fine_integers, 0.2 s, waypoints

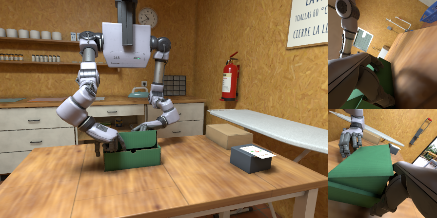R 580 -90 72, -19 12 -97, 15 98 10, 56, tips 15 -4 124, 25 98 125, 5 37 68, -11 40 66, -27 38 59. L 419 42 44, 46 -40 -80, 0 89 -45, 82, tips 15 2 124, 25 -95 125, 5 -96 125, -11 -40 66, -27 -37 59. Base. Camera 1350 -54 380, -96 22 -17, 22 98 2
58026,-9005,7229,-2039,-29343,-1641,5614,1494,-358,12407,2520,9808,12535,500,3704,6838,-1132,4037,6644,-2711,3791,5923,41886,4239,4426,-1559,26042,-6180,8214,1505,190,12411,2489,-9490,12544,500,-9558,12512,-1128,-3971,6569,-2701,-3739,5906,0,0,0

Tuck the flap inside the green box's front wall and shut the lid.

58015,-9044,7192,-1996,-29379,-1602,5450,1489,-347,12410,2493,9739,12589,500,3676,6864,-1137,4035,6610,-2730,3783,5863,41962,4251,4502,-1599,26061,-6217,8162,1484,275,12407,2485,-9443,12529,500,-9510,12603,-1157,-4035,6513,-2739,-3727,5847,33,0,-1
